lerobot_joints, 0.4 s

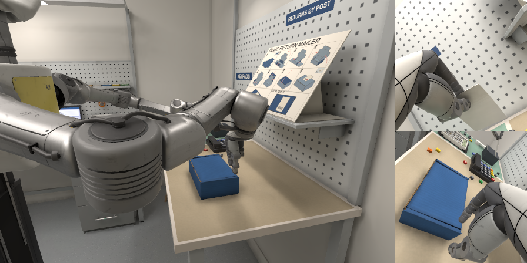R joints 66 49 -54 91 98 -66 -32, 694 -136 133, 0 0 -100, 18 98 0, 25, tips 14 22 134, 16 79 135, 7 47 80, -11 43 71. L joints 43 70 -56 78 -49 -21 132, 816 446 193, 77 0 -64, -64 1 -77, 0, tips 17 -43 133, 18 -54 134, 7 -49 68, -11 -46 60. Torso joints 732. Base. Camera 455 -704 425, 21 94 -28, 98 -22 -2
{"right_j1.pos": 65.8, "right_j2.pos": 49.2, "right_j3.pos": -54.2, "right_j4.pos": 90.6, "right_j5.pos": 98.4, "right_j6.pos": -65.7, "right_j7.pos": -31.7, "right_grip.pos": 24, "right_thumb_x.pos": 13.9, "right_thumb_y.pos": 21.9, "right_thumb_z.pos": 134.2, "right_index_x.pos": 16.2, "right_index_y.pos": 79.0, "right_index_z.pos": 135.4, "right_middle_x.pos": 7.0, "right_middle_y.pos": 47.2, "right_middle_z.pos": 80.0, "right_ring_x.pos": -11.0, "right_ring_y.pos": 43.5, "right_ring_z.pos": 71.3, "left_j1.pos": 42.9, "left_j2.pos": 69.5, "left_j3.pos": -56.2, "left_j4.pos": 78.2, "left_j5.pos": -48.5, "left_j6.pos": -20.8, "left_j7.pos": 132.5, "left_grip.pos": 0, "left_thumb_x.pos": 17.4, "left_thumb_y.pos": -43.0, "left_thumb_z.pos": 132.7, "left_index_x.pos": 18.4, "left_index_y.pos": -53.6, "left_index_z.pos": 134.1, "left_middle_x.pos": 6.9, "left_middle_y.pos": -48.9, "left_middle_z.pos": 67.6, "left_ring_x.pos": -10.9, "left_ring_y.pos": -46.2, "left_ring_z.pos": 60.3, "t1.pos": 732.0, "forward.pos": 0.0, "left.pos": 0.0, "turn_left.pos": 0.0}

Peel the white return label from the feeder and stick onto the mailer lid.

{"right_j1.pos": 65.8, "right_j2.pos": 49.2, "right_j3.pos": -54.2, "right_j4.pos": 90.6, "right_j5.pos": 98.3, "right_j6.pos": -65.7, "right_j7.pos": -31.7, "right_grip.pos": 24, "right_thumb_x.pos": 13.6, "right_thumb_y.pos": 21.8, "right_thumb_z.pos": 134.2, "right_index_x.pos": 15.8, "right_index_y.pos": 78.8, "right_index_z.pos": 135.5, "right_middle_x.pos": 7.0, "right_middle_y.pos": 47.2, "right_middle_z.pos": 80.2, "right_ring_x.pos": -11.6, "right_ring_y.pos": 43.5, "right_ring_z.pos": 71.4, "left_j1.pos": 45.7, "left_j2.pos": 68.8, "left_j3.pos": -65.2, "left_j4.pos": 96.5, "left_j5.pos": -36.3, "left_j6.pos": -41.6, "left_j7.pos": 119.9, "left_grip.pos": 0, "left_thumb_x.pos": 18.3, "left_thumb_y.pos": -60.4, "left_thumb_z.pos": 126.0, "left_index_x.pos": 21.4, "left_index_y.pos": -35.4, "left_index_z.pos": 125.1, "left_middle_x.pos": 6.9, "left_middle_y.pos": -48.1, "left_middle_z.pos": 68.2, "left_ring_x.pos": -10.9, "left_ring_y.pos": -45.4, "left_ring_z.pos": 60.9, "t1.pos": 731.7, "forward.pos": 0.0, "left.pos": 0.0, "turn_left.pos": 0.0}
